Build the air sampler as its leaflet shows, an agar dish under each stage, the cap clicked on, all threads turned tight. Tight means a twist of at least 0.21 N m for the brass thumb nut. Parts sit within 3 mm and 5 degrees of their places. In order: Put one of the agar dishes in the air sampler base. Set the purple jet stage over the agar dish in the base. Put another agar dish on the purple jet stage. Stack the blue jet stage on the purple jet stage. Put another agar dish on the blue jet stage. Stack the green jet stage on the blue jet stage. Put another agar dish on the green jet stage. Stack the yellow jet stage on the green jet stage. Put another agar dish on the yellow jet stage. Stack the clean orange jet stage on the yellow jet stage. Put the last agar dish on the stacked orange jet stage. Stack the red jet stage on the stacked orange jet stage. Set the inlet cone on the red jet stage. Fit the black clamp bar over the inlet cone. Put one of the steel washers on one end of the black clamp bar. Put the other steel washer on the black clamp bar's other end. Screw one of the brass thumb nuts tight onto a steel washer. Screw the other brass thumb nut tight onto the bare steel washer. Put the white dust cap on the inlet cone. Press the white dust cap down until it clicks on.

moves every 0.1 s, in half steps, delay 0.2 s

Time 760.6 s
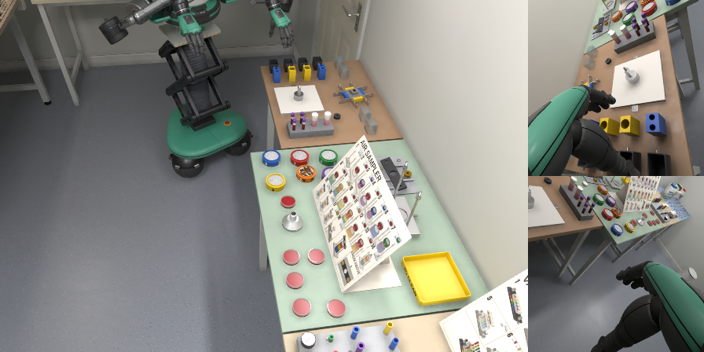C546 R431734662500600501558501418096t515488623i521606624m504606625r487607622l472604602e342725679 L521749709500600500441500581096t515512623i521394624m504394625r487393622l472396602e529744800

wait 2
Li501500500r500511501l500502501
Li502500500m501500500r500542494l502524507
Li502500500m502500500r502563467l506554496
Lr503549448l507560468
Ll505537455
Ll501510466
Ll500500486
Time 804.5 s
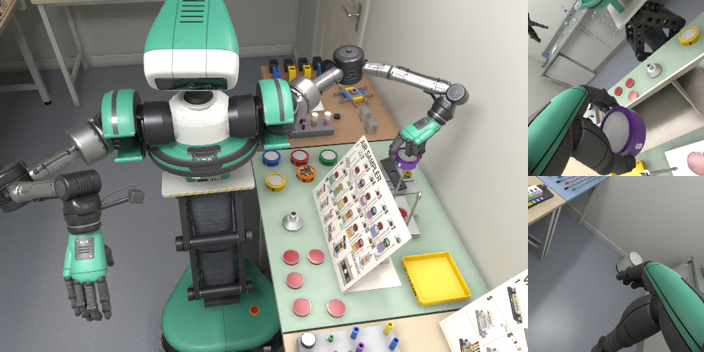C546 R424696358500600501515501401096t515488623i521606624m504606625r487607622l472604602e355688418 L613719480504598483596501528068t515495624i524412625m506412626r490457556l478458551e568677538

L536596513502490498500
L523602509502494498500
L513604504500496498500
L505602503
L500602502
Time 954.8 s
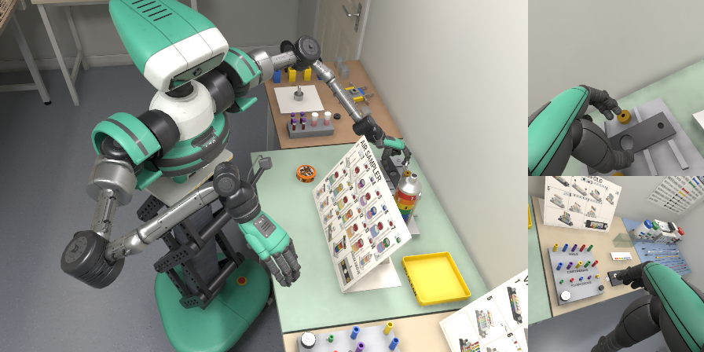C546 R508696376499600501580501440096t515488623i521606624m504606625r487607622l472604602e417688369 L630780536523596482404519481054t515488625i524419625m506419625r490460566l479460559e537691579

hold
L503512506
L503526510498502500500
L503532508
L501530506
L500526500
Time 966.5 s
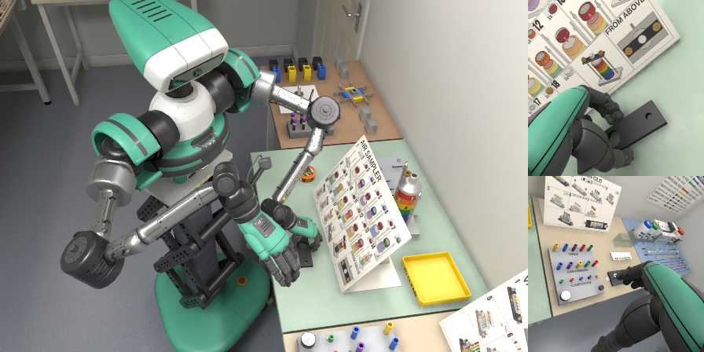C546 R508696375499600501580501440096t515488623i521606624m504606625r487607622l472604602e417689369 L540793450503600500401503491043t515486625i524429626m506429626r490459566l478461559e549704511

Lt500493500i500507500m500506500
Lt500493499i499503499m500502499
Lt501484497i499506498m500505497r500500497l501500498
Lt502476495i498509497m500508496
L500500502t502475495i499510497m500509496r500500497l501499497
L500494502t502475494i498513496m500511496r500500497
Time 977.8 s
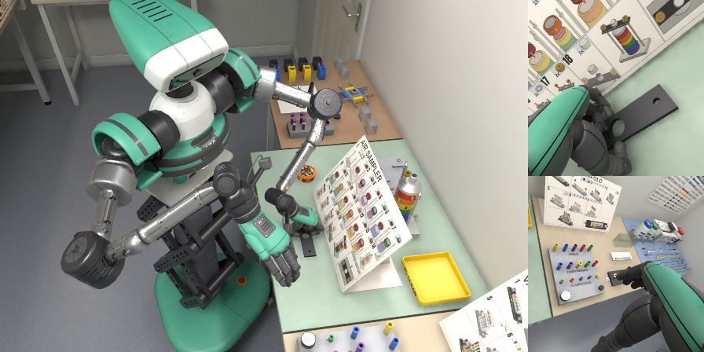C546 R508696375499600501580501440096t515488623i521606624m504606625r487607622l472604602e417689369 L542798465500600500401500487023t516480607i517428607m507457574r490460566l479461560e551705524

L500498500t501492498i501508498m500500497r500500497l501500497
L500492500m500500497r500500497
L500486500m500500497r500500497l501499498
L500482500m500500497r500500497l500500498
L500480500m500500497l500500498
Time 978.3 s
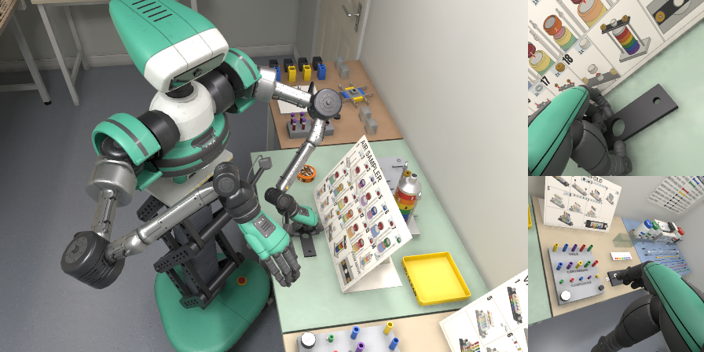C546 R508696375499600501580501440096t515488623i521606624m504606625r487607622l472604602e417689369 L542798465500600500401500487022t517479606i517428607m507457570r490460562l479461555e551705524

L500480500m500500497r500499497l500500498
L500484500
L500490500m500499498l500499499
hold
Lm500499498r500499499l500499499
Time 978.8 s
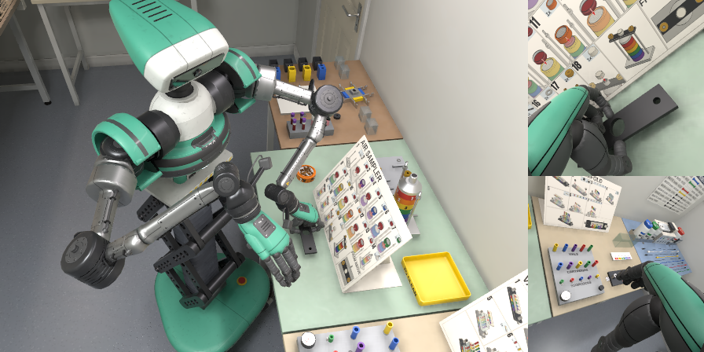C546 R508696375499600501580501440096t515488623i521606624m504606625r487607622l472604602e417689369 L542793465500600500401500487022t517479606i517428607m507457565r490459558l479460552e552703525

hold
hold
L500478500r499499499l500499499
L500454500
L504430501
L510414503
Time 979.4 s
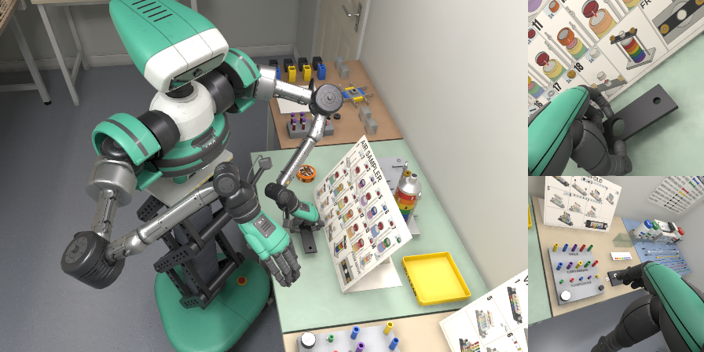C546 R508697375499600501580501440096t515488623i521606624m504606625r487607622l472604602e417689369 L542791465500600500401500487022t517479606i517428607m507455563r490458556l478459551e552702526

L515402504e507450531
L521398505e505442534
L529398506e502444540
L537400507e499452549
L548404509e495458553
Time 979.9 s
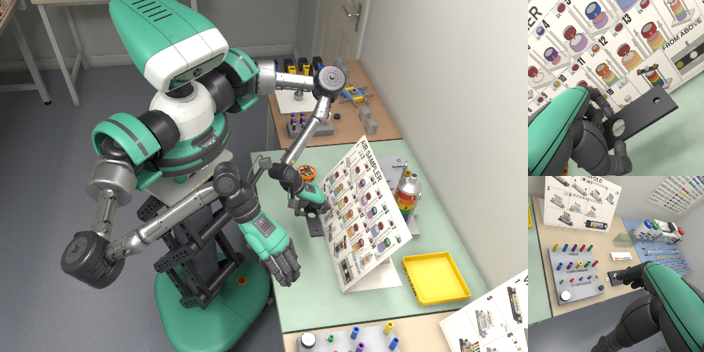C546 R508696375499600501580501440096t515488623i521606624m504606625r487607622l472604602e417689369 L545768466500600500401500487022t517479606i517428607m507455563r489458556l478458551e554690534

L556410512e491464550
Re498494500 L565418515500502500500e487468552
L573424518e485470553
L580436521
L588440520500502498500
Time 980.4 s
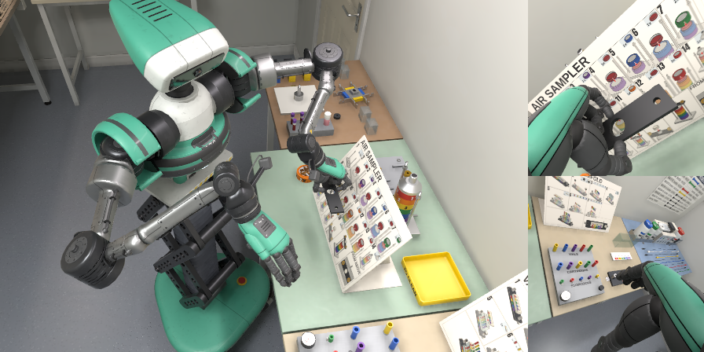C546 R508696375499600501580501440096t515488623i521606624m504606625r487607622l472604602e417688369 L558742469500600500401500488022t517479606i517428607m507455563r489458556l478458551e552679548

L594450521
L596458523
L598466522
L602472524498502498500
L602480524e497496507
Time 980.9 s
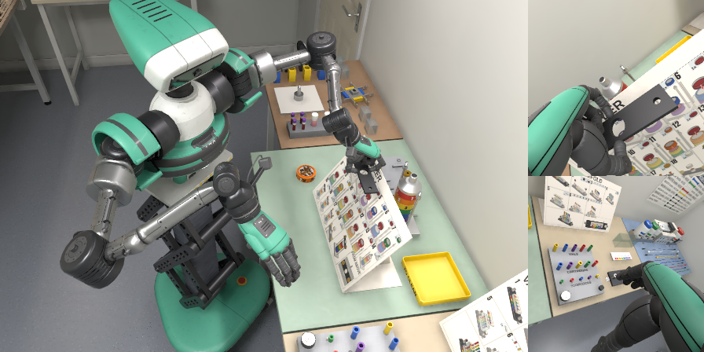C546 R508696375499600501580501440096t515488623i521606624m504606625r487607622l472604602e417688369 L582728475500600500401500489022t517479606i517428607m507455563r489458556l478458551e549676558

L602486524500502498500e501496496
L604490523500502498500e503498492
L604498523e507500481
L602510524e509504477
L596526523500502498500e510508472
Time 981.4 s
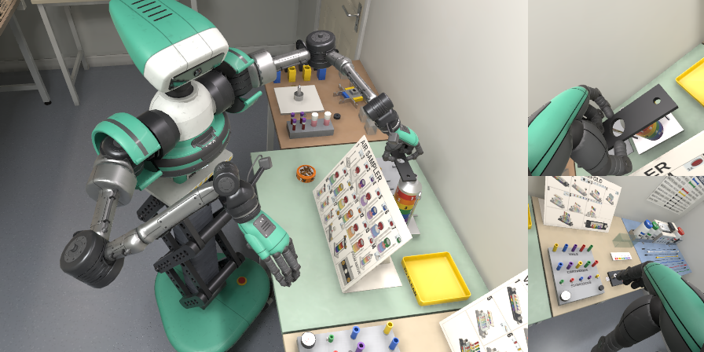C546 R508696376499600501580501440096t515488623i521606624m504606625r487607622l472604602e417688369 L610722482500600499400500491022t517479606i517428607m507455563r489458556l478458551e549676558

L573548516
L548564509t499492498r500499500
L525562505
L508548501
L500528500
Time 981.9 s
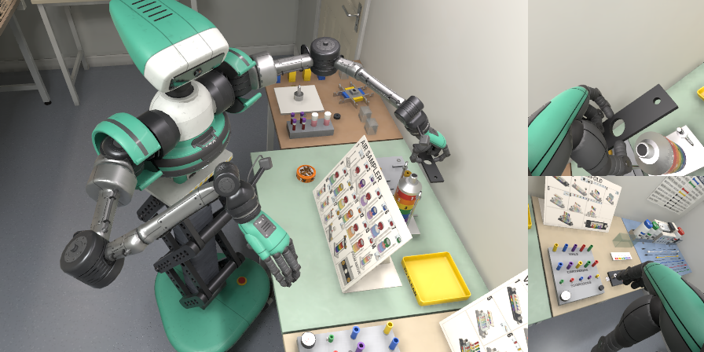C546 R508697375499600501580501440096t515488623i521606624m504606625r487607622l472604602e417688369 L632731487500600499400500492022t517479606i517428607m507455563r490458556l478458551e551679551

hold
hold
hold
L488502500498500498500
L477506497496498499500
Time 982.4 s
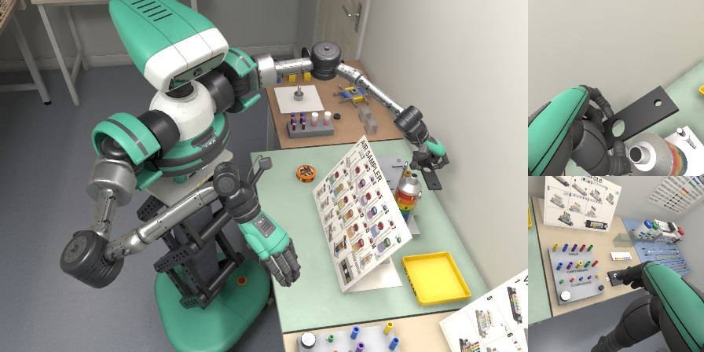C546 R508696375499600501580501440096t515488623i521606624m504606625r487607622l472604602e417688369 L633738488500600499400500492022t516479607i517428607m507455563r490457556l478458550e552681550

L471508498
L469508498498498500500
L471506498498496500500
L477506497498498500500
L486508498498500500500
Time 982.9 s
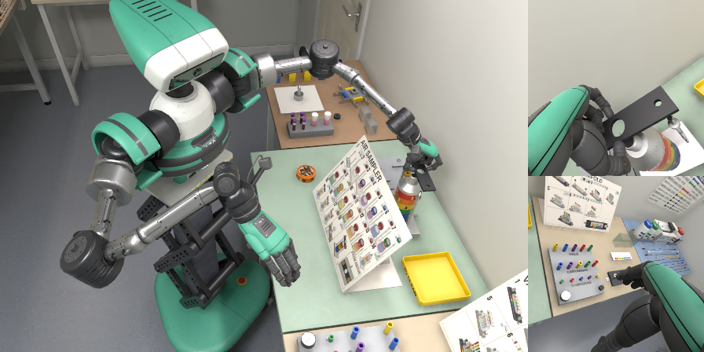C546 R508696375499600501580501440096t515488623i521606624m504606625r487607622l472604602e417688369 L629740487501600497400501491022t516479607i517428607m507455563r490457556l478458550e551682554

L492508499
L496508501
L500510500
L500512500
L500512500
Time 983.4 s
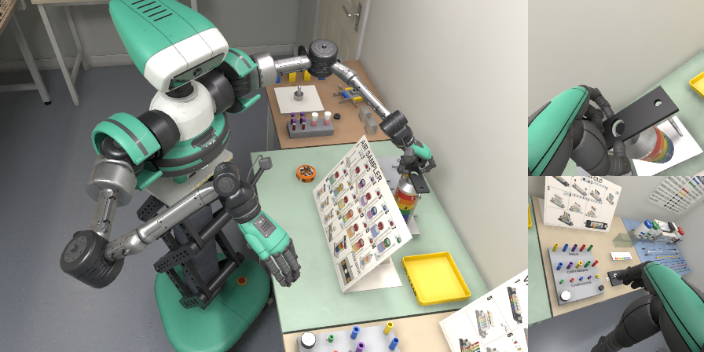C546 R508696375499600501580501440096t515488623i521606624m504606625r487607622l472604602e417688369 L624742487502600496401501490022t516479607i517428607m507455563r490457556l478458550e550682556

L498508500
hold
hold
hold
L500510500
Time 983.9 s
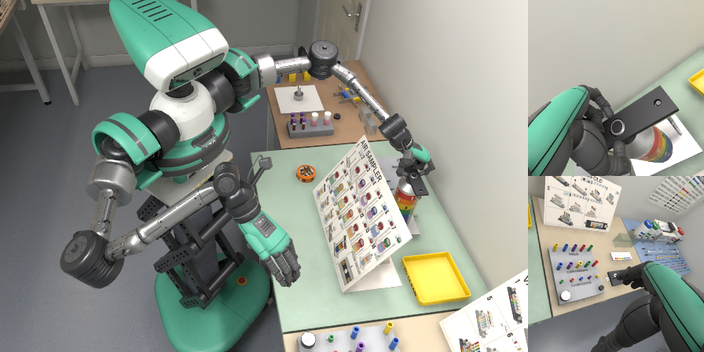C546 R508696375499600501580501440096t515488623i521606624m504606625r487607622l472604602e417688369 L624745487501600496401501490022t516479607i517428607m507455563r490457556l478458550e550683556

L500520500e503500493
L500524500
L500518500
L498510502
hold
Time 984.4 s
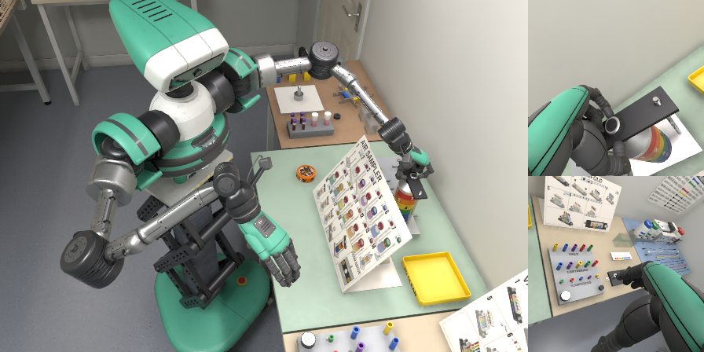C546 R508697375499600501580501440096t515488623i521606624m504606625r487607622l472604602e417688369 L624749487501600496401501490022t516479607i517428607m507455563r490457556l478458550e550683555

L500500500
L500500500
hold
Lt501492498
hold
L500500500
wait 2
Lt501496499i501505499
Lt500499500i500501500
L500498500t500501500i500499500
L500494500t500502500i500498500
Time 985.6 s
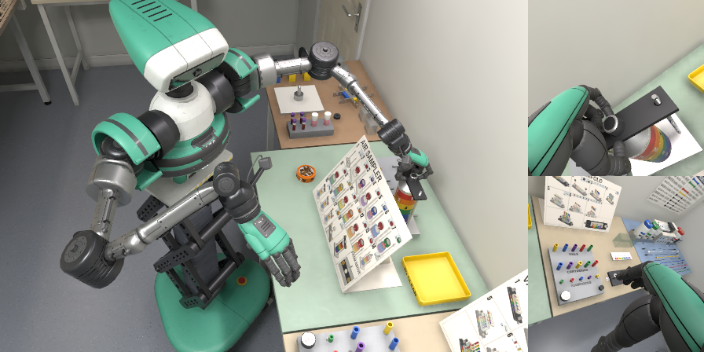C546 R508696375499600501580501440096t515488623i521606624m504606625r487607622l472604602e417688369 L624749487501600496401501490022t516479606i517428608m507455563r490457556l478458550e550684555

L498476502t499503500i500498500
L497456508500502500500i500498500
L489438524500508500500m500501503r500502502l500501502
L477430540500516500500t501501500m500501506r500503504l500501503
L466434559502526500500t501500500m500500507r500502506l501502506
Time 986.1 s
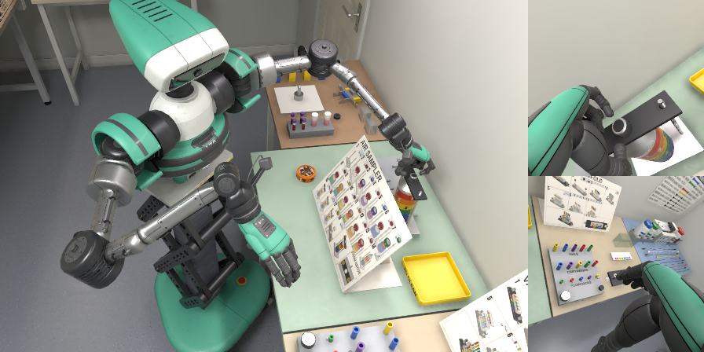C546 R508697375499600501580501440096t515488623i521606624m504606625r487607622l472604602e417688369 L624743488501600496400501491027t515482607i517425608m507455563r490457556l478458551e550683557

L458446575502532502500m500500506l501501503
L455460583502536502500m500500505
L454470585502538502500m500500504r500500502l500500502
L452480588502538502500r500500502
L454488585502536502500r500500502
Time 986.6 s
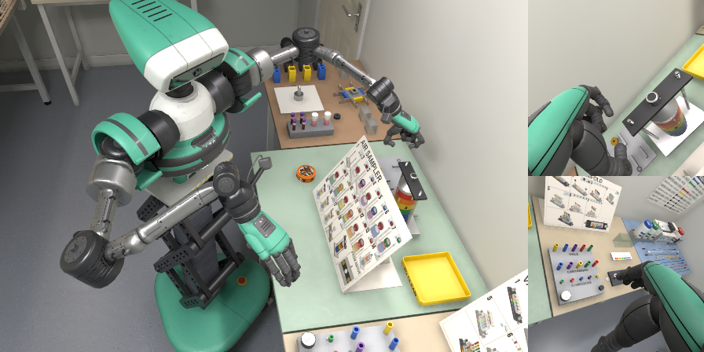C546 R508696376499600501580501440096t515488623i521606624m504606625r487607622l472604602e417688369 L614728506501600497402501518027t516482607i517425608m507456572r490460562l478460556e538683577

L457492579502534502500r500500502l500500502
L461494568502530502500r500500502e439526539
L471496555502522500500l501500501
L479500537502516500500
L489502520500510502500l501501501
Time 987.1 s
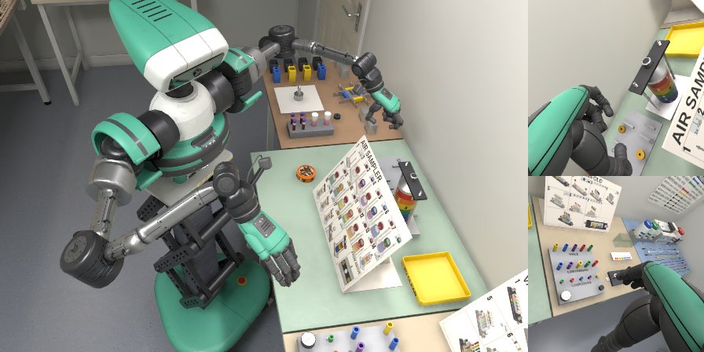C546 R508696376499600501580501440096t515488623i521606624m504606625r487607622l472604602e417688369 L603726526500600499411501545027t516482607i517425608m507456574r490460565l478460559e519689594

hold
hold
hold
hold
R500506500e502508500 L500506502e500498500
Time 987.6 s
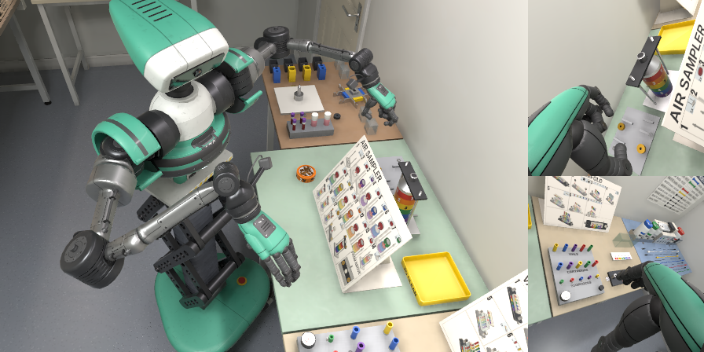C546 R508696375499600501580501440096t515488623i521606624m504606625r487607622l472604602e417688369 L600726531500600500415500552027t516482607i517424608m507456574r490460566l479461560e515691596

R500520500e502520498 L500520502e498500500
R500534500e502534498 L500534500e498508500
R502544498e502542498 L500544498e500516500
R502544498e499538496 L502542498500500500500e498512500
R500546500e499542496 L500546500e500520498
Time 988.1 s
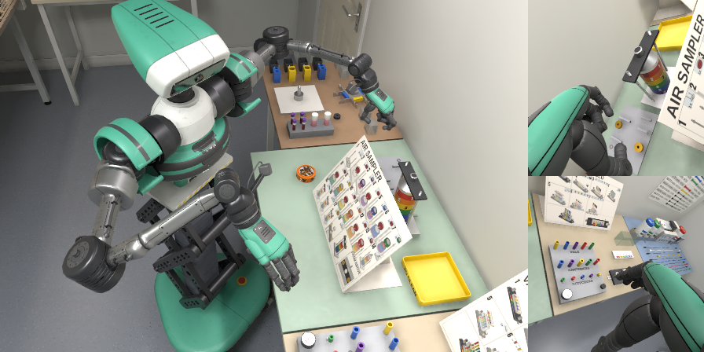C546 R508702375499600501580501440096t515488623i521606624m504606625r487607622l472604602e417693369 L600731531500600500415500552027t516482607i517424608m507456574r490460566l479461560e514692597

R500538502e505542495 L500538500e500528498
R500538500e505542495 L500538500500500500500e500528498
R500542498e503544495 L500544500e498528498
R500538498e505542495 L500538500e498526498
R500536500500500502500e505540495 L500536500e497526496
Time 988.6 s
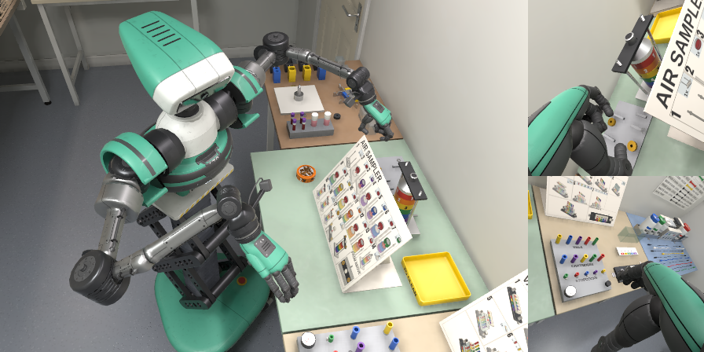C546 R508714375499600501580501440096t515488623i521606624m504606625r487607622l472604602e417704368 L600744531499600501415499552027t516482607i517424608m507456574r490460566l479461560e514697596

R498536500e505540493 L498536500e498526498
R500538500e503542493 L500536500e497524496
R500538500e503544493 L500540500e497526496
R500536500e505542493 L500538500e497524496
R500536500e503542493 L500536502e497522496
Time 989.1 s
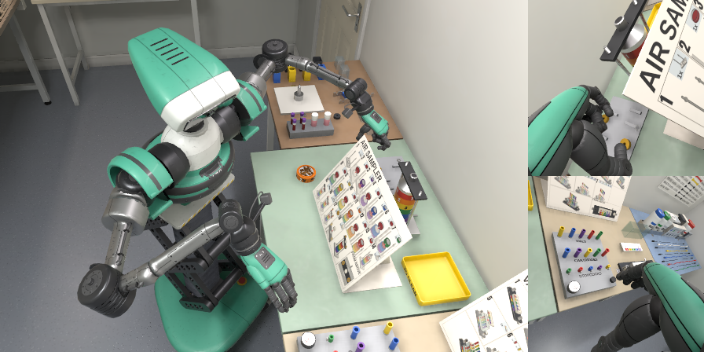C546 R508724375498600501580502440096t515488623i521606624m504606625r487607622l472604602e418715366 L600753531500600501415499552027t516482607i517424608m507456574r490460566l479461560e514704596

R498536502e503540493 L498534502e497518494
R498534502e503538493 L498534500e497516494
R498530500e505538493 L498532500e495514493
R498520500500500498500e509536493 L500522500e493516493
Re507524495 Le493506495
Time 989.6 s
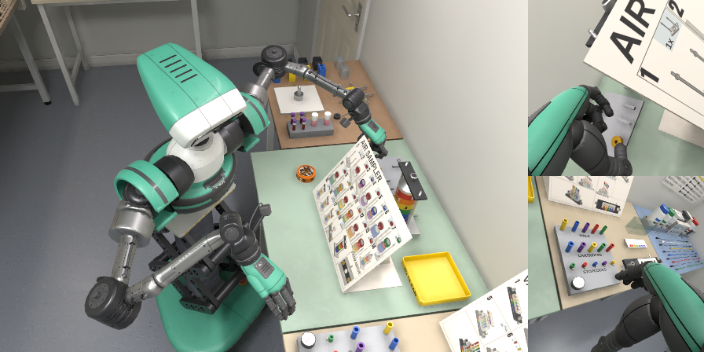C546 R508735375498600501580502440096t515488623i521606624m504606625r487607622l472604602e419726365 L600764531500600501415499552027t516482607i517424608m507456574r490460566l479461560e513710594

hold
L498496502
R498502502
hold
hold
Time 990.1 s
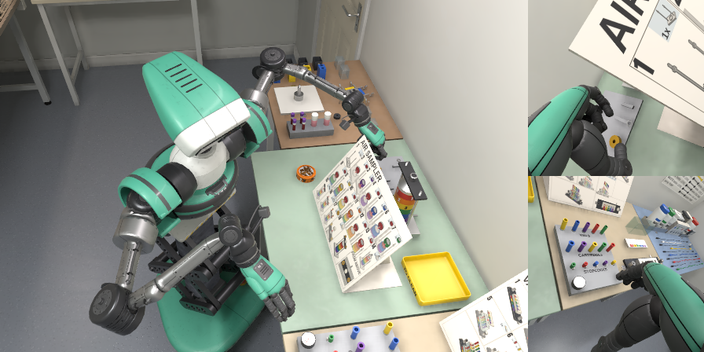C546 R508736375499600500580501440096t515488623i521606624m504606625r487607622l472604602e420731363 L600765531500600501415500552027t516482607i517424608m507456574r490460566l479461560e512711593

B503498505
B510493515
B519487529
L503502493500500500500 B527482541
B533478551
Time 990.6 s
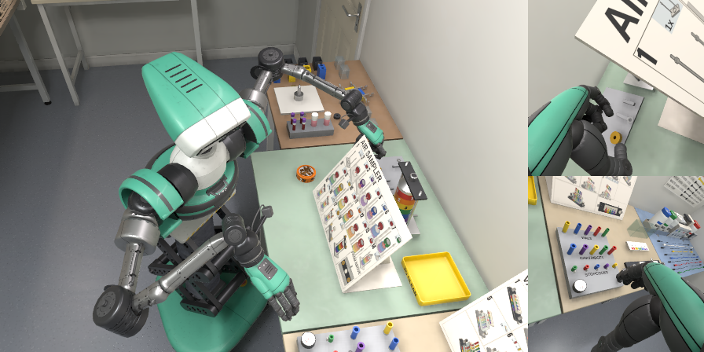C546 R512736375499600500582501443096t515488623i521606624m504606625r487607622l472604602e423731361 L599766533500600500413500550027t516482607i517424608m507456574r490460566l479461560e510711593

B537476557
B540475561
B540475561
B537476557
B532479550
